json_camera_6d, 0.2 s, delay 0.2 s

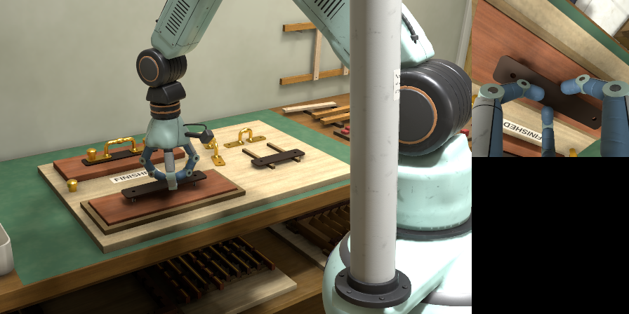R -135 56 1176, 3 93 37, -81 24 -54, 30, tips 0 -18 128, 25 10 132, -23 8 131. Base. Camera 575, 2 -92 -40
{"arm": {"position": [-0.135, 0.056, 1.176], "rotation": [0.592, 0.284, -0.754, -0.805, 0.244, -0.541], "gripper": 0.030, "thumb": [0.000, -0.018, 0.128], "index": [0.025, 0.010, 0.132], "middle": [-0.023, 0.008, 0.131]}, "base": [0.000, 0.000, 0.000]}

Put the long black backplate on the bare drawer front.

{"arm": {"position": [-0.135, 0.065, 1.179], "rotation": [0.594, 0.283, -0.753, -0.804, 0.239, -0.544], "gripper": 0.016, "thumb": [0.000, -0.018, 0.128], "index": [0.013, 0.007, 0.125], "middle": [-0.012, 0.007, 0.126]}, "base": [0.000, 0.000, 0.000]}
